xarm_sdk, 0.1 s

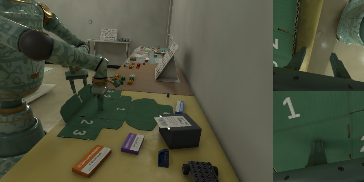R 484 -35 795, 1 -1 -100, 0 -100 1, 0. L 317 136 810, 15 1 -99, -99 -2 -15, 60. Base. Camera 717 -823 1176, -8 94 -33, 99 10 5
right.set_servo_cartesian([484.1, -35.4, 794.9, 179.5, -0.4, 0.0])
right.set_gripper_position(0)
left.set_servo_cartesian([316.9, 135.6, 809.9, -171.6, 0.5, -89.0])
left.set_gripper_position(464)
base.move(0.0, 0.0, 0.0)

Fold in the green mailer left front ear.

right.set_servo_cartesian([481.6, -36.1, 787.6, 179.4, 0.0, 0.0])
right.set_gripper_position(3)
left.set_servo_cartesian([324.8, 155.7, 810.6, -171.8, 0.6, -89.0])
base.move(0.0, 0.1, 0.0)
